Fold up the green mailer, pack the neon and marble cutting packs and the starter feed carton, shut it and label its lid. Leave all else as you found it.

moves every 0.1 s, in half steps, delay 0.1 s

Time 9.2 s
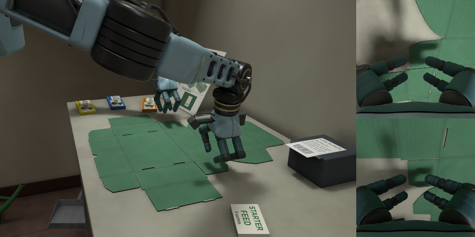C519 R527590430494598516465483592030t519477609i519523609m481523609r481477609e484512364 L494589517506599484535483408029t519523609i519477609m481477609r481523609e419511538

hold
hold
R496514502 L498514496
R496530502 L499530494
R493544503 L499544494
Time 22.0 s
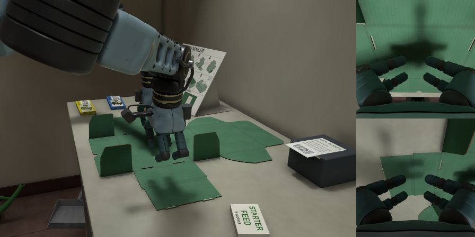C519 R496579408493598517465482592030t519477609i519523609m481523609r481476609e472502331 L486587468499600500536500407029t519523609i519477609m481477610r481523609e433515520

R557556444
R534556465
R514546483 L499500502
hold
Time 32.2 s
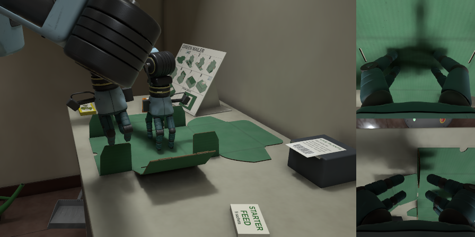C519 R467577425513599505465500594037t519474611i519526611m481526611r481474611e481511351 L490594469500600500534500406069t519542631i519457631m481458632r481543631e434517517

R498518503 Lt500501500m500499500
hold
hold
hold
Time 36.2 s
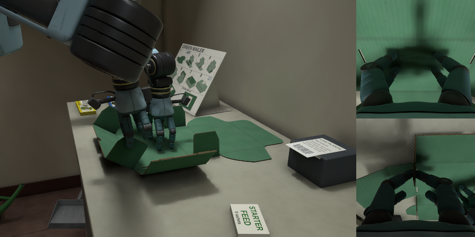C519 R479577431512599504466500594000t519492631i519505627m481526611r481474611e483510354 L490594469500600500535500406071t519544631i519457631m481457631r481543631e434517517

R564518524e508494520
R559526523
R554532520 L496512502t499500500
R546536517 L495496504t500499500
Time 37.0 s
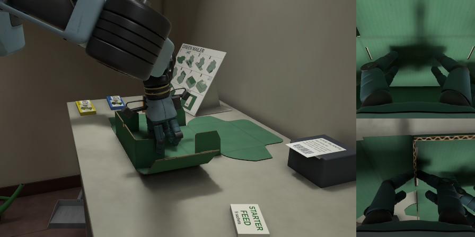C519 R495585437512599504466500594000t519494630i519507628m481526611r481474611e484511360 L490588471500600500534500406069t519543631i519458631m481453631r481543632e434515519

L512398557m500504500
R498504499 L517420560
L517446553
L511472534
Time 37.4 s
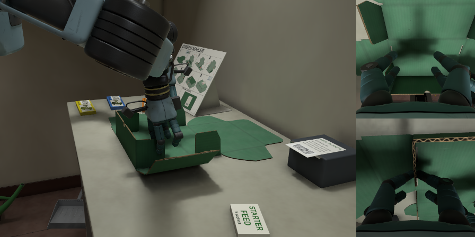C519 R495585437513599505466500594000t519494630i519507628m481526611r481474611e484511360 L492573480500600500534500406070t519543631i519457631m481457631r481543632e433508526

L503486517
hold
hold
hold
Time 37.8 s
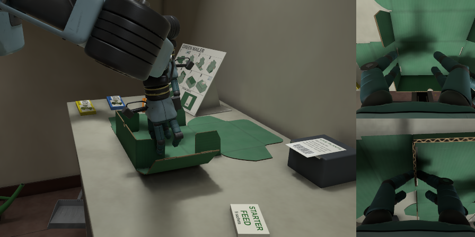C519 R495585437513599505466500594000t519494630i519507628m481526611r481474611e484511360 L493570483500600500534500406070t519543631i519457631m481457631r481543632e432506528

hold
hold
hold
L499502497
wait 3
L499498502t500499500i500501500m500501500
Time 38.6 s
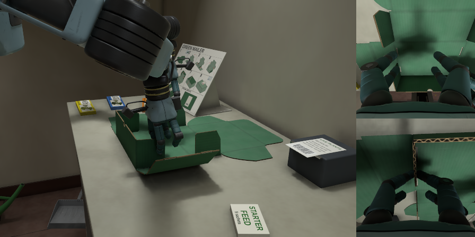C519 R495585437513599505466500594000t519494630i519507628m481526611r481474611e484511360 L493570482500600500534500406070t519543631i519457631m481457631r481543632e432506528

L503496514498500506500t500488500i500512500m500512500r500489500
L507494529495500514500t500488500
L513490552490500525500t500488500i500512500m500512500r500489499
L519488571488500533500t500495500i500510500m500510500r500489499
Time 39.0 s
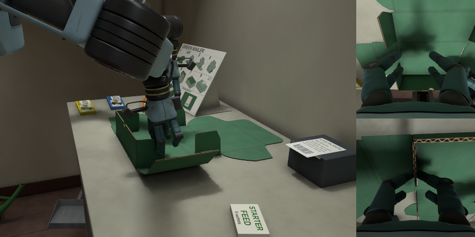C519 R495585437513599505466500594000t519494630i519507628m481526611r481474611e484511360 L494570485495600499534500406050t519532631i519466631m481466631r481535632e432505528

L528494587487500537500t500495500i500505500m500505500r500495500
L532506592488500535500t500496500i500505500m500505500r500495500
L529516578490500525500t500497499i500505499m500505499r500496499
L524522557t500492498i500514497m500514497r500487497
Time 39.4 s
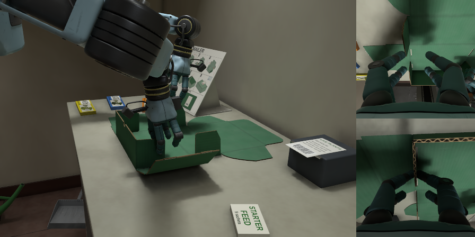C519 R495585437513599505466500594000t519494630i519507628m481526611r481474611e484511360 L498570499475596491534500406037t519526631i519473631m481474631r481527631e437504522

L514518533499500504500t500499500i500501500m500501500r500498500
hold
hold
hold
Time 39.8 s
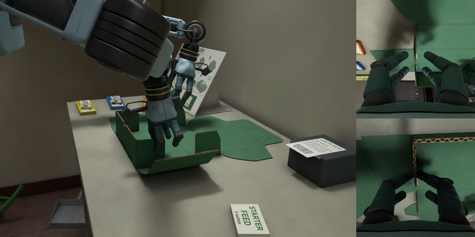C519 R495585437513599505466500594000t519494630i519507628m481526611r481474611e484511360 L501572505471595489534500406031t519524631i519477631m481477631r481523631e441504514

hold
L498500499500500500500i500499500m500499500
hold
hold
hold
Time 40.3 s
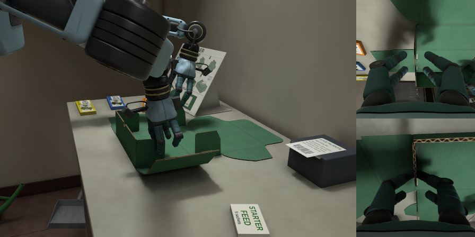C519 R495585437513599505466500594000t519494630i519507628m481526611r481474611e484511360 L501573505471595490534500406033t519525631i519475631m481475631r481524631e442504514

hold
hold
hold
L494498501
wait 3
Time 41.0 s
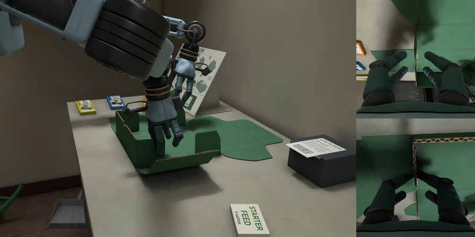C519 R495585437513599505466500594000t519494630i519507628m481526611r481474611e484511360 L500573505471595490534500406033t519525631i519475631m481475631r481524631e441504514

hold
L498508499t500495500i500505500m500505500r500495500
L497518501500498500500
L499532502t500495500i500505500m500505500
L499540504t500495500i500505500m500505500r500495500
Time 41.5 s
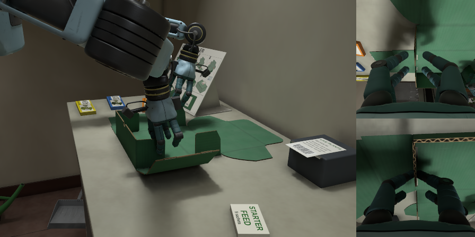C519 R495585437513599505466500594000t519494630i519507628m481526611r481474611e484511360 L501574505471595489535500406025t519520631i519479631m481479631r481521631e442504514

L498540503500498500500t500495500i500505500m500505500r500495500
L498532503t500495500i500505500m500505500
L497520501501498498500t500495500i500505500m500505500r500495500
Lt500495500i500505500m500505500r500495500
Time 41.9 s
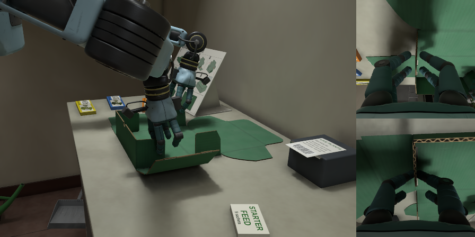C519 R495585437513599505466500594000t519494630i519507628m481526611r481474611e484511360 L501581506471595489536500407014t519514631i519484631m481484631r481516631e443506508

Lt500495500i500505500m500505500
Lt500495500i500505500m500505500r500495500
Lt500495500i500505500m500505500r500495500
Lt500495500i500505500m500505500r500495500
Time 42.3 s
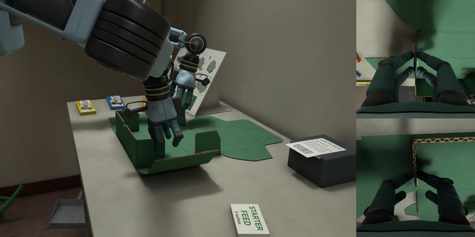C519 R495585437513599505466500594000t519494630i519507628m481526611r481474611e484511360 L501582506471595489536500407002t519508631i519490631m481490631r481510631e443507507

L496498499502500494500t500501500i500505500m500501500r500495500
L489496498505500486500t500494497i500508496m500509496r500493497
L477494494510500475500t500483491i500523486m500524486r500479487
L468490490514500466500t500474484i500535474m500536474r500467475
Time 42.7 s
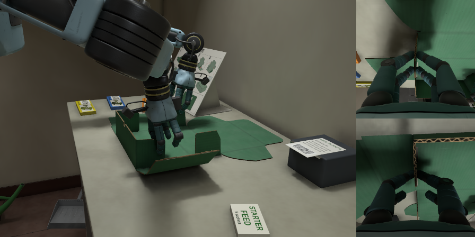C519 R495585437513599505466500594000t519494630i519507628m481526611r481474611e484511360 L501581506475597491536501407000t519507631i519492631m481492631r481507631e441507512

L460488487516500455500t500473482i500538470m500538470r500464471
L458488484518500449500i500538469r500465472
L457492481519500447500
L457496481517500446500
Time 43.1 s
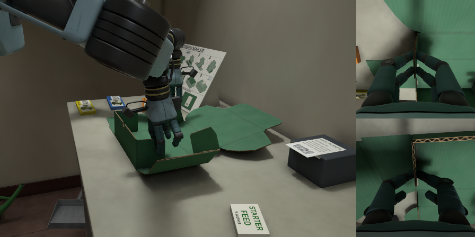C519 R495585437513599505466500594000t518494630i519507628m481526611r481474611e484511360 L496580505500600502536501407000t519505630i519493631m481493630r481505630e428507531

L457502481519500447500
L457508481520502446500
L459512482520502446500
L461518483520502446500
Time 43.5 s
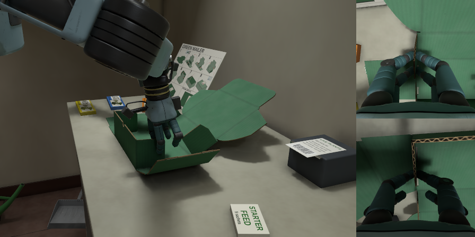C519 R495585437513599505466500594000t518494630i519507628m481526611r481474611e484511360 L490579502531594513537501407000t519505630i519493631m481493630r481505630e417506541

L465520484518500449500
L472522476514502454500e502494501
L479524467509502465500e566436484
L486522485507502476500e603388469
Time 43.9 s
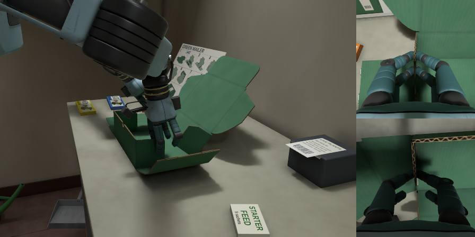C519 R494585437513599505466500594000t518494630i519507628m481526611r481474611e484511360 L484580499556580522537500407000t519505630i519493631m481493630r481505630e410509544

L492516509508500488500e586398469
Li500537471m500535472r500463470e548436479
Rt500499501 L499512519504500501500
L501512513
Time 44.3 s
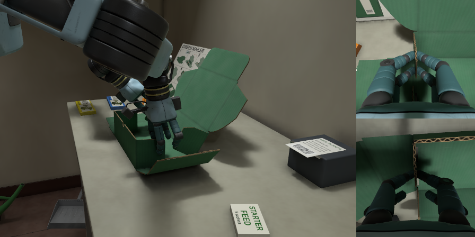C519 R495585436513599505466500594000t518494630i519507628m481526611r481474611e484511360 L483580498563574524536499407000t519505630i519494630m481494630r481506630e423494540

Rt501500501i500483491
Rt501505499i500488494
Rt501510496
Rt500515493i500491495
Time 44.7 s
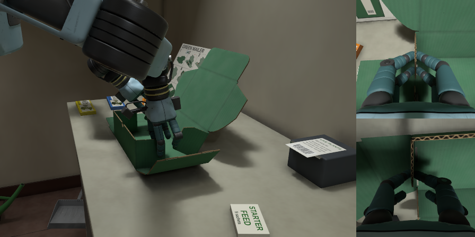C519 R495585437513599505466500594000t519488633i519502626m481526611r481474611e484511361 L483580499563574524536499407000t519505630i519493630m481494630r481506630e423493540

Lt500476485m500507495r500494496
Lm500493499r500507499
hold
Lm500493499r500507499
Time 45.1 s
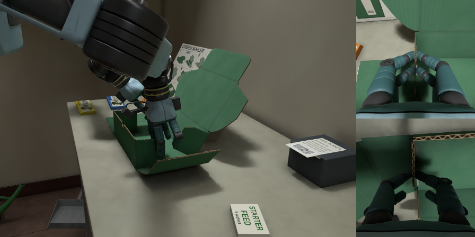C519 R495585437513599505466500594000t519490632i519504626m481526611r481474611e484511361 L483580499563574524536499407000t519505630i519493630m481491629r481509629e423493540

Lm500490501r500510501
Lm500488502r500512502
hold
hold
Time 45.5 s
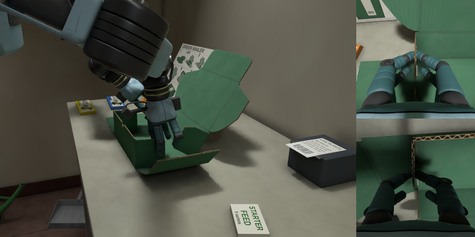C519 R495585437513599505466500594000t519490632i519504626m481526611r481474611e484511360 L483580499563574524536499407000t519505630i519493630m481480630r481520630e423493540

hold
hold
L494510501499498509500
L488510499495498514500
L479510498491496523500
